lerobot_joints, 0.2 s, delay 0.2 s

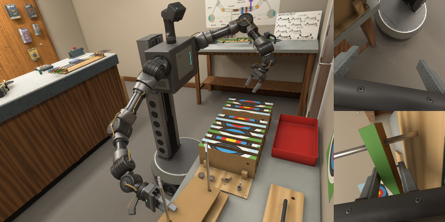R joints 161 125 -147 63 -25 26 -44, 453 -798 88, 98 -9 -16, -16 2 -99, 34. L joints 112 23 -143 88 -38 53 -166, 500 216 125, -44 -30 -85, -57 82 0, 110. Torso joints 643. Base. Camera 760 -1162 785, -51 70 -50, 85 51 -14
{"right_j1.pos": 161.1, "right_j2.pos": 124.9, "right_j3.pos": -147.2, "right_j4.pos": 63.0, "right_j5.pos": -24.5, "right_j6.pos": 26.2, "right_j7.pos": -44.3, "right_grip.pos": 31, "left_j1.pos": 112.0, "left_j2.pos": 22.7, "left_j3.pos": -143.3, "left_j4.pos": 88.1, "left_j5.pos": -38.3, "left_j6.pos": 53.2, "left_j7.pos": -166.3, "left_grip.pos": 100, "t1.pos": 643.4, "forward.pos": 0.0, "left.pos": 0.0, "turn_left.pos": 0.0}

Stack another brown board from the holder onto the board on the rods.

{"right_j1.pos": 153.5, "right_j2.pos": 121.6, "right_j3.pos": -145.9, "right_j4.pos": 66.6, "right_j5.pos": -29.3, "right_j6.pos": 19.2, "right_j7.pos": -40.5, "right_grip.pos": 31, "left_j1.pos": 111.9, "left_j2.pos": 22.6, "left_j3.pos": -143.3, "left_j4.pos": 88.0, "left_j5.pos": -38.3, "left_j6.pos": 53.2, "left_j7.pos": -166.3, "left_grip.pos": 100, "t1.pos": 643.3, "forward.pos": 0.0, "left.pos": 0.0, "turn_left.pos": 0.0}
